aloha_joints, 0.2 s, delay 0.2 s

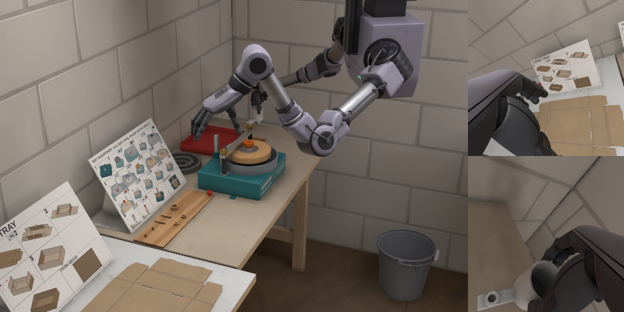R joints -7 52 60 18 -52 80, 299 -791 112, -1 -1 -100, 11 -99 0, 49, tips 15 15 124, 23 79 125, 5 79 125, -12 41 58, -27 39 53. L joints 54 27 96 28 -112 3, 593 425 527, 0 0 -100, -100 0 0, 96, tips 15 12 123, 26 -105 124, 5 -106 125, -16 -106 122, -40 -102 103. Torso joints 663. Base. Camera 725 1995 1202, -10 -90 -43, -99 12 -1
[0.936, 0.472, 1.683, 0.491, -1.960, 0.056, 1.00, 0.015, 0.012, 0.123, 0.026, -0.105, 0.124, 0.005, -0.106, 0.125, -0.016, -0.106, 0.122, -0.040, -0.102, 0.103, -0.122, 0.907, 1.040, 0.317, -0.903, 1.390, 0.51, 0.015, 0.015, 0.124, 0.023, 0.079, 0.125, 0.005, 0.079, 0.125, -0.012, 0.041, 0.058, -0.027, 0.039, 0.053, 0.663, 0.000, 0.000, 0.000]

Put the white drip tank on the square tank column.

[0.935, 0.472, 1.684, 0.490, -1.961, 0.055, 1.00, 0.015, 0.012, 0.123, 0.026, -0.105, 0.124, 0.005, -0.106, 0.125, -0.016, -0.106, 0.122, -0.040, -0.102, 0.103, -0.246, 0.981, 1.356, 0.369, -0.944, 1.301, 0.36, 0.016, 0.032, 0.122, 0.022, 0.069, 0.124, 0.005, 0.070, 0.123, -0.012, 0.042, 0.056, -0.027, 0.040, 0.051, 0.663, 0.000, 0.000, 0.000]
